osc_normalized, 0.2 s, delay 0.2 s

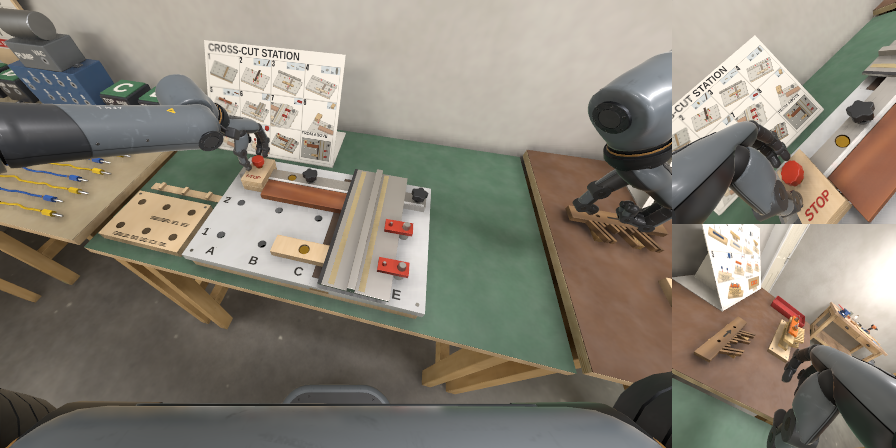R 404 -465 195, -1 0 -100, -39 -92 1, 22, tips 17 20 108, 26 73 109, 6 44 75, -13 40 67. L 664 212 113, 0 -1 -100, -91 42 -1, 44, tips 18 -16 124, 26 -76 125, 6 -76 125, -13 -40 67. Base. Head 0 53. Camera 125 3 547, 60 0 -80, 0 -100 0

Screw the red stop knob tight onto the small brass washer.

[-0.011, -0.009, 0.002, 0.000, 0.000, 0.000, 0.53, 0.000, 0.000, 0.000, 0.000, 0.000, 0.000, 0.000, 0.000, 0.000, 0.000, 0.000, 0.000, 0.005, -0.013, -0.002, 0.000, 0.000, 0.000, 0.12, 0.000, 0.000, 0.000, 0.000, 0.000, 0.000, 0.000, 0.000, 0.000, 0.000, 0.000, 0.000, -0.001, 0.000, -0.002, 0.000, 0.000]
